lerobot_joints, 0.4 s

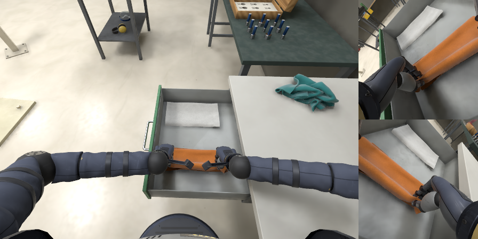R joints 39 48 -92 111 6 -62 87, 403 -172 696, -8 1 -100, 100 3 -7, 4, tips 16 31 125, 22 52 126, 3 48 126, -13 47 122, -27 49 110. L joints 43 28 -93 103 9 -71 85, 412 43 697, -8 0 -100, -99 12 8, 3, tips 17 -33 125, 21 -52 126, 1 -51 126, -13 -47 121, -28 -49 109. Torso joints 707. Base. Head 0 54. Camera 123 0 1409, 59 0 -81, 0 -100 0
{"right_j1.pos": 39.4, "right_j2.pos": 48.3, "right_j3.pos": -91.5, "right_j4.pos": 111.2, "right_j5.pos": 6.4, "right_j6.pos": -61.5, "right_j7.pos": 87.1, "right_grip.pos": 5, "right_thumb_x.pos": 16.1, "right_thumb_y.pos": 30.7, "right_thumb_z.pos": 125.4, "right_index_x.pos": 22.0, "right_index_y.pos": 51.8, "right_index_z.pos": 126.1, "right_middle_x.pos": 3.4, "right_middle_y.pos": 48.4, "right_middle_z.pos": 126.0, "right_ring_x.pos": -12.9, "right_ring_y.pos": 47.0, "right_ring_z.pos": 121.9, "right_little_x.pos": -27.1, "right_little_y.pos": 49.0, "right_little_z.pos": 109.6, "left_j1.pos": 42.7, "left_j2.pos": 28.4, "left_j3.pos": -93.5, "left_j4.pos": 103.4, "left_j5.pos": 9.4, "left_j6.pos": -70.7, "left_j7.pos": 85.2, "left_grip.pos": 4, "left_thumb_x.pos": 16.5, "left_thumb_y.pos": -33.4, "left_thumb_z.pos": 125.2, "left_index_x.pos": 21.3, "left_index_y.pos": -52.3, "left_index_z.pos": 126.3, "left_middle_x.pos": 1.1, "left_middle_y.pos": -51.5, "left_middle_z.pos": 125.7, "left_ring_x.pos": -12.7, "left_ring_y.pos": -47.2, "left_ring_z.pos": 121.4, "left_little_x.pos": -27.6, "left_little_y.pos": -48.8, "left_little_z.pos": 109.2, "t1.pos": 706.7, "forward.pos": 0.0, "left.pos": 0.0, "turn_left.pos": 0.0, "pan.pos": 0.0, "tilt.pos": 54.0}

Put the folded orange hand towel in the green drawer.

{"right_j1.pos": 37.9, "right_j2.pos": 48.3, "right_j3.pos": -93.8, "right_j4.pos": 111.7, "right_j5.pos": 6.4, "right_j6.pos": -62.0, "right_j7.pos": 88.6, "right_grip.pos": 0, "right_thumb_x.pos": 20.3, "right_thumb_y.pos": 75.6, "right_thumb_z.pos": 103.1, "right_index_x.pos": 17.9, "right_index_y.pos": 25.9, "right_index_z.pos": 113.1, "right_middle_x.pos": 5.3, "right_middle_y.pos": 36.0, "right_middle_z.pos": 118.9, "right_ring_x.pos": -12.8, "right_ring_y.pos": 46.6, "right_ring_z.pos": 121.7, "right_little_x.pos": -27.0, "right_little_y.pos": 49.0, "right_little_z.pos": 109.6, "left_j1.pos": 40.9, "left_j2.pos": 28.5, "left_j3.pos": -95.6, "left_j4.pos": 104.4, "left_j5.pos": 9.5, "left_j6.pos": -71.5, "left_j7.pos": 86.9, "left_grip.pos": 0, "left_thumb_x.pos": 20.3, "left_thumb_y.pos": -76.4, "left_thumb_z.pos": 103.1, "left_index_x.pos": 18.4, "left_index_y.pos": -26.5, "left_index_z.pos": 113.3, "left_middle_x.pos": 4.5, "left_middle_y.pos": -39.5, "left_middle_z.pos": 119.6, "left_ring_x.pos": -12.7, "left_ring_y.pos": -46.9, "left_ring_z.pos": 121.2, "left_little_x.pos": -27.1, "left_little_y.pos": -49.1, "left_little_z.pos": 109.1, "t1.pos": 705.6, "forward.pos": 0.0, "left.pos": 0.0, "turn_left.pos": 0.0, "pan.pos": 0.0, "tilt.pos": 53.9}
